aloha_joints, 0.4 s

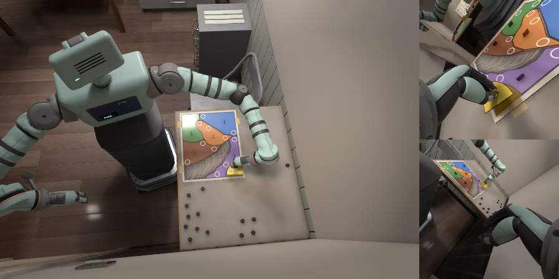R joints 59 71 -17 117 142 -103 19, 401 -197 283, 0 1 -100, 27 96 0, 15, tips 13 25 105, 18 53 105, 3 54 105. L joints 36 71 -26 75 151 -118 -61, 433 425 53, 0 0 -100, 26 96 0, 0, tips 13 -32 104, 18 -44 105, 3 -46 105. Torso joints 252. Base. Camera 648 151 1137, -33 17 -93, 36 93 4
[0.634, 1.245, -0.461, 1.303, 2.637, -2.051, -1.061, 0.00, 0.013, -0.032, 0.104, 0.018, -0.044, 0.105, 0.003, -0.046, 0.105, 1.025, 1.234, -0.291, 2.050, 2.477, -1.806, 0.328, 0.19, 0.013, 0.025, 0.105, 0.018, 0.053, 0.105, 0.003, 0.054, 0.105, 0.252, 0.000, 0.000, 0.000]

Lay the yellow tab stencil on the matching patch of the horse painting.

[0.632, 1.245, -0.463, 1.301, 2.640, -2.058, -1.069, 0.00, 0.014, -0.036, 0.102, 0.018, -0.041, 0.104, 0.003, -0.045, 0.104, 1.025, 1.234, -0.291, 2.050, 2.477, -1.806, 0.329, 0.19, 0.013, 0.026, 0.104, 0.018, 0.053, 0.105, 0.003, 0.054, 0.105, 0.252, 0.000, 0.000, 0.000]
